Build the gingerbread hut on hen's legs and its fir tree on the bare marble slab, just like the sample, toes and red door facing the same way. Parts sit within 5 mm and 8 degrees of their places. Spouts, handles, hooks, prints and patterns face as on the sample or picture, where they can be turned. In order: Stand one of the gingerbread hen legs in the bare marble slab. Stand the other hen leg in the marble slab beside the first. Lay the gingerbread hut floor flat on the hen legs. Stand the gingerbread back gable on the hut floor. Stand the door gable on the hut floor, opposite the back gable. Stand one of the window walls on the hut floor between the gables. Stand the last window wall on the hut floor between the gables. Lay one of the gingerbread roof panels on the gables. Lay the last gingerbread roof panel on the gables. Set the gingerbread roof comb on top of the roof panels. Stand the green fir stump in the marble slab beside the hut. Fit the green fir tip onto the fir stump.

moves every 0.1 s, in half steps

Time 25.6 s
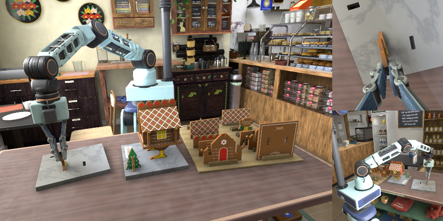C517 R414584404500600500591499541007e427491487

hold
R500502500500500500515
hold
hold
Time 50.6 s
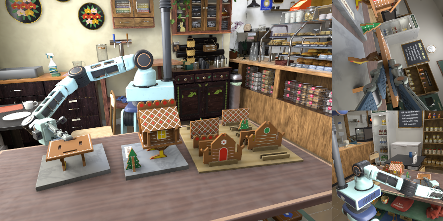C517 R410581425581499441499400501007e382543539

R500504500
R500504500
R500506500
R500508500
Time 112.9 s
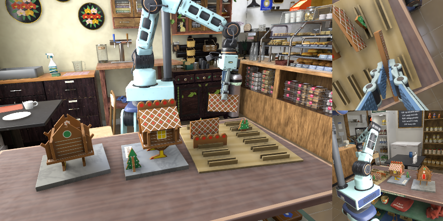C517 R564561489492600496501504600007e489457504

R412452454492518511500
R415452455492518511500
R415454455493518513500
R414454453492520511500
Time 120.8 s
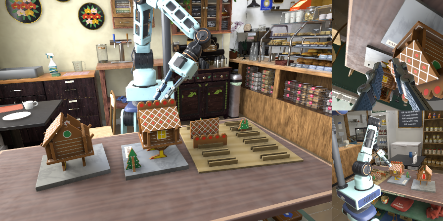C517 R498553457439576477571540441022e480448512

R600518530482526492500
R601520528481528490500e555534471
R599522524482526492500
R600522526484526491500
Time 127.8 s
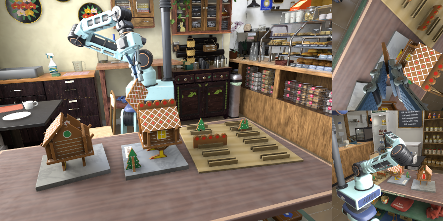C517 R468537479524592470585465460007e385490552

R413506444491472482500e460622526
R418510435489474483500e473610510
R422514431487476484500e484602495
R425516427485476485500
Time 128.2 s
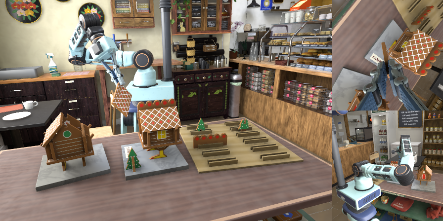C517 R451539466543585469584450481007e379515555

R425516424484476483500
R425516424483476484500
R426516426483478484500e506568465
R426516426483480484500e509556454
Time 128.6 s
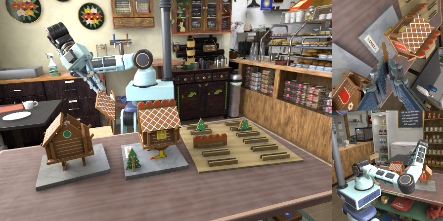C517 R434541450560574468578438502007e379532549

R428516425480480484500e512544450
R431520426480482484500e509516454
R433522429481482485500e511504449
R443526440483486489500
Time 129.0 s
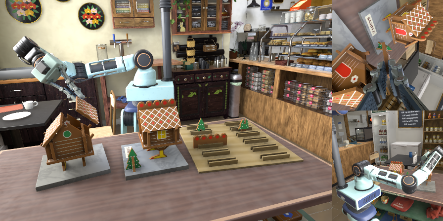C517 R419545435573560468568430523007e381537539

R457534453486490491500
R475532470491496496500
R492524486e502502495
R500514496e498496501
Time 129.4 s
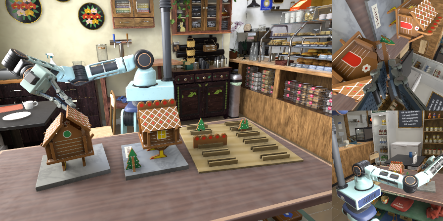C517 R414551430576556467564429529007e383540534

Re499498498
R502502499
hold
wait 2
R500500500
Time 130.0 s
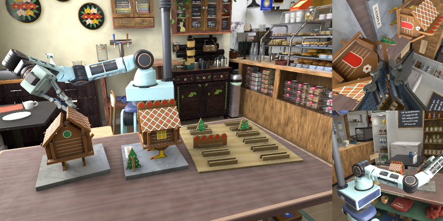C517 R415552430576556467565429529007e383540534

R498504501499498498500
R497508504
R499510503
R498508501
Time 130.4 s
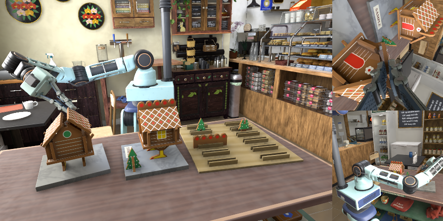C517 R414553431577556468564429529007e383541534

R500508500
R500510500
R500512500
R500512500
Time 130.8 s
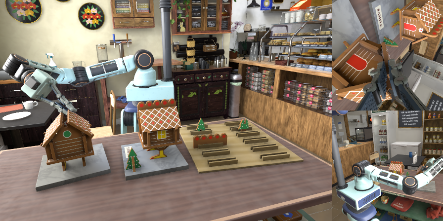C517 R414556431577556468564429529007e383542534

R500508500
R500504500
hold
hold
hold
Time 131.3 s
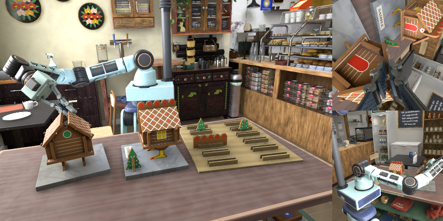C517 R414556430577556468564429529007e384543534

R500500500498500501515
hold
hold
hold
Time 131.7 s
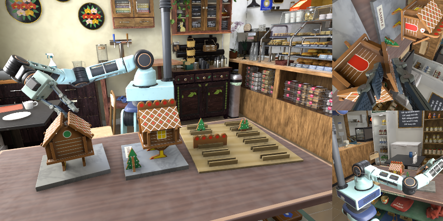C517 R414556430576556467564429530022e383543535

hold
hold
R495498503
R488492507
R479482511
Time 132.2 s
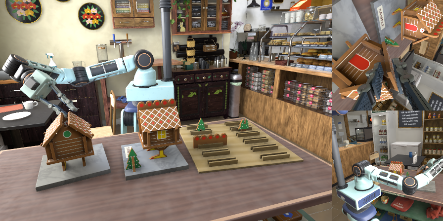C517 R412555431576556467564429530022e383542535

R474476519499500503500
R486480525497496506500
R513486532495492512500
R542496536492488518500
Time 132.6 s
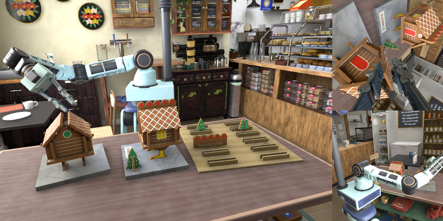C517 R412552437574560468568435534022e382539539

R567504544487484523500e494512540
R584510546485480526500e492498540
R591514547487478527500e491482539
R593516547489478526500
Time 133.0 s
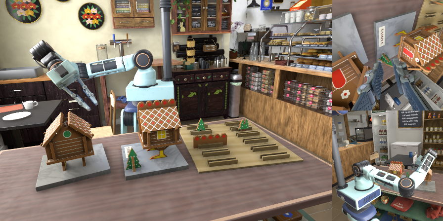C517 R430554447565571472573453550022e380538548

R593516546488476524500
R593516546488474524500
R593516546490476524500e499484494
R593516546493476524500e499484485
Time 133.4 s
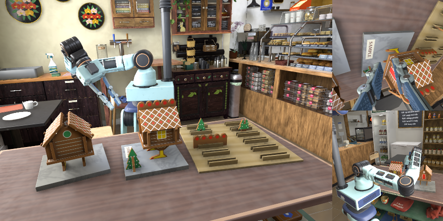C517 R450558457555580476570472566022e379534550

R593516546493474524500e501476472
R592516544492472523500e504470461
R593516546493472522500e505464454
R592516544494472523500e510456438
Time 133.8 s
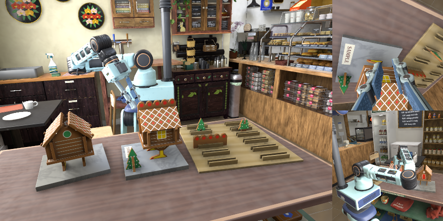C517 R469561467544588481559488580022e380528543

R591516539496472522500e522450418
R594518531496470522500e533450401
R594516522498470522500e543448391
R594516511500470521500e561444381
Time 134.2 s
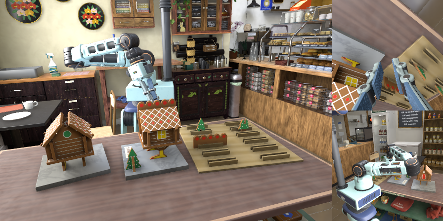C517 R490565473531594486541500591022e387516522

R597516498500470521500e581446375
R598516484499470519500e598456377
R598516470499472519500e610466384
R594516459501472518500e617478396
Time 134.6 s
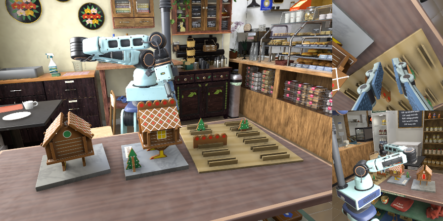C517 R511568469519598492519505598022e408506495

R588514448502474517500e619484413
R583512439501474515500e616492429
R581512436500474513500e616500440
R579514435502476512500e614506450
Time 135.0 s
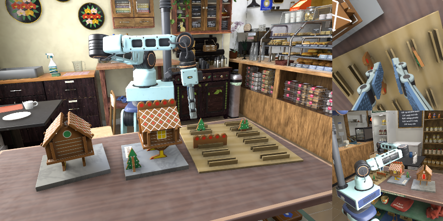C517 R529571456508600497499503600022e434504479

R576518434502478512500e614510459
R565524443501480511500e602514470
R550530457502484508500e578518481
R531532472500490504500e546522489
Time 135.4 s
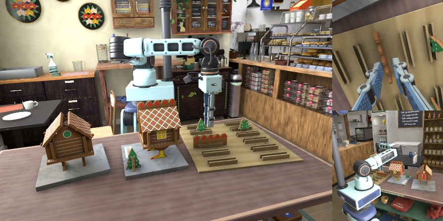C517 R542576446500600501486499599022e457507472

R515528485
R503518494
hold
hold
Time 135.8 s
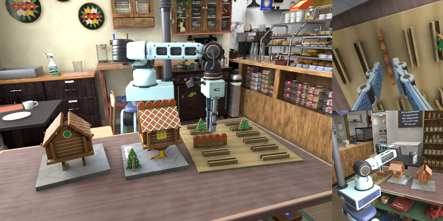C517 R544579445500600500485500599022e460509471

hold
R497510499
R497520499
R497534499
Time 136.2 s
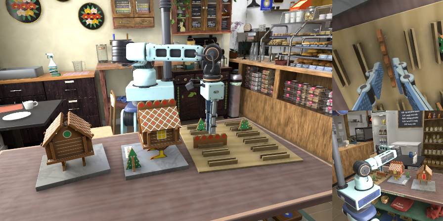C517 R543582445500600500485500599022e459510471

R497542499
R497536499
R500524500
Re497512499
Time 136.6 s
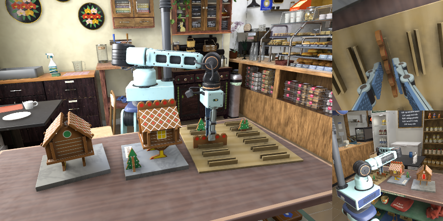C517 R543589444500600500485500599022e459513471

hold
hold
hold
R500500500500500500485
hold
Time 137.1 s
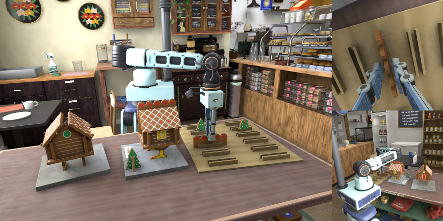C517 R543589445500600500485500599020e459514471

hold
hold
hold
hold
R500498500500500500497
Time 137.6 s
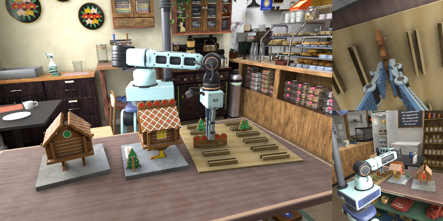C517 R543589444500600500485500599007e459514471

R500488500
R500476500
R500462500
R500450500
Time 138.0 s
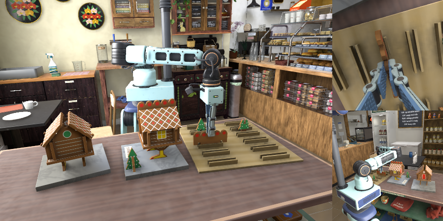C517 R543584445500600500485500599007e459511471

R498430501e503466505
R496412500e499462507
R488400499500502500500e497454511
R480398501500506500500e491450514
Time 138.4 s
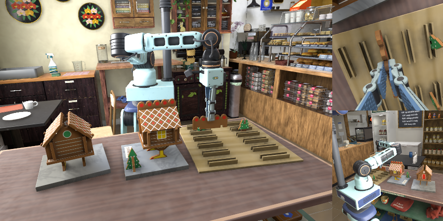C517 R542566445500600500486500599007e458502473

R471400502501510502500e484452517
R461400503501512502500e479448520
R450408504500514500500e466448525
R438414504500516500500e456434537
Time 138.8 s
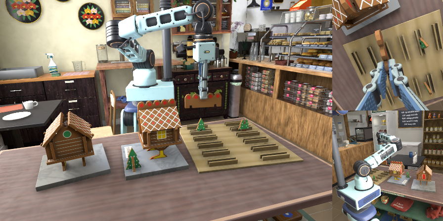C517 R534545445500600499494501600007e453491478

R428424505500520500500
R420432504500522500500e446440547
R411440500501524502500e444442553
R407448495501528502500
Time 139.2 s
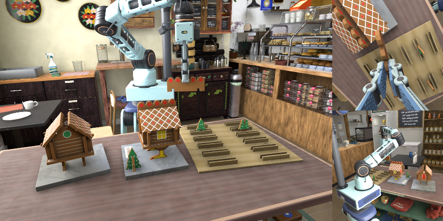C517 R516530446500600499510501599007e440478488

R403462488503528501500
R399470481502530499500e446488538
R399480477500530500500e453482543
R397490473501530502500e462474548
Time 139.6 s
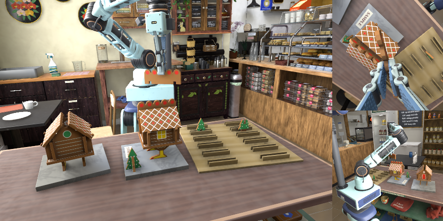C517 R495523442501600499532500595007e428473497

R399498468501530502500e465486537
R399506463500530500500e467502522
R400512461500532500500e468510517
R400516461499532503500e473512512
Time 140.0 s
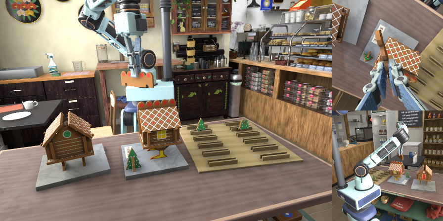C517 R473524435501600500553499585007e421472504

R403516459499530503500e479514507
R403516459501530502500e482514505
R401516460500530500500e484516500
R402516462498530501500e485518497
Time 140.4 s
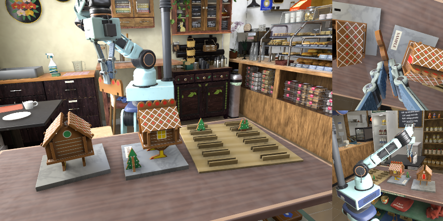C517 R455527427501600500569499572007e417476504

R402516462499530503500e491520491
R403516459499530503500e497522486
R406520460498530501500e499524480
R411522461498528501500
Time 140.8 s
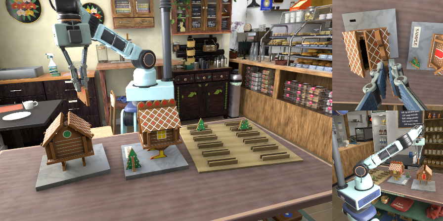C517 R431531417501600500585499553007e415481501

R428528471498522501500
R449534477499516503500
R473530487499508503500
R490522494
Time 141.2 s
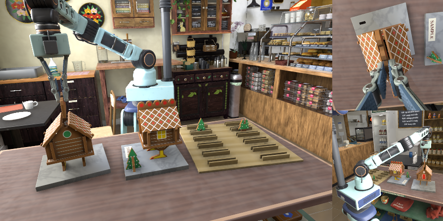C517 R420537412501600500591499542007e416486498

hold
hold
R500500500
hold
R500500500500502500500
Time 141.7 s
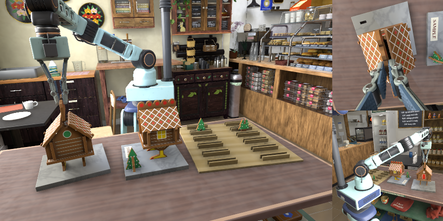C517 R419539412500600500591500541007e415486498

R501502502
R501506502
R499516503499500498500
R501524502
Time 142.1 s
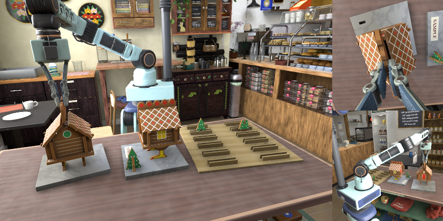C517 R419541412501600499591500541007e414486499

R500520500
R500512500
R500506500
hold
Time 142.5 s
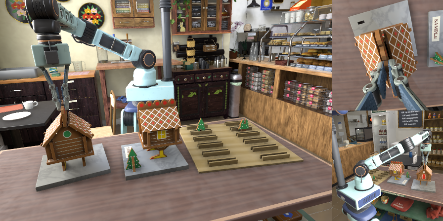C517 R419544412501600499591500541007e413487499

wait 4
R500500500
R500504500
R500506500
R498506501
